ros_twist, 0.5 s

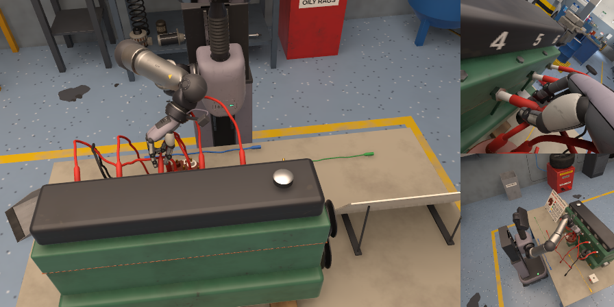R 545 -195 332, 31 -5 -95, 25 -96 13, 0, tips 20 33 103, 18 58 108, 5 28 60, -8 29 80. Base. Camera 1282 -71 1102, -69 5 -72, 11 99 -4

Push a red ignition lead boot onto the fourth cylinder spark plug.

twist: {linear: {x: -0.001, y: -0.001, z: -0.001}, angular: {x: 0.00, y: 0.00, z: 0.00}}
gripper: {position: 0.016}
thumb: {thumb_x: -0.003, thumb_y: -0.018, thumb_z: 0.002}
index: {index_x: 0.000, index_y: 0.007, index_z: 0.000}
middle: {middle_x: 0.000, middle_y: 0.000, middle_z: 0.000}
ring: {ring_x: -0.002, ring_y: 0.012, ring_z: 0.010}
cmd_vel: {linear: {x: -0.001, y: 0.000}, angular: {z: -0.001}}
